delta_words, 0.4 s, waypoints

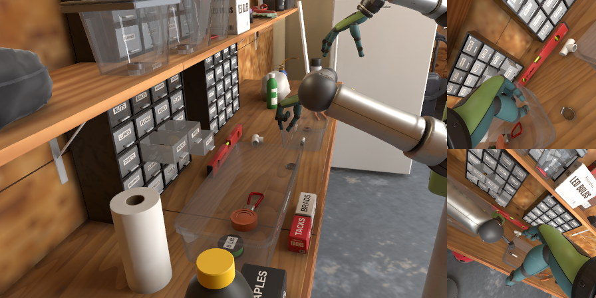R 392 229 1217, 0 100 0, -93 0 37, 96, tips 15 -12 123, 21 106 124, 4 106 125, -13 107 122, -28 104 102. L 195 474 1187, -22 96 -15, 88 13 -45, 2, tips 15 -34 124, 16 -59 125, 6 -44 74, -10 -40 65, -21 -39 59. Camera 653, -3 42 91, 100 6 0

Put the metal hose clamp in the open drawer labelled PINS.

R right 0 L right 59 down 70 away 23 tipnear 6 cw 7 tipright 1 open 3t500502500i500497500m500500501r500500500l500500501
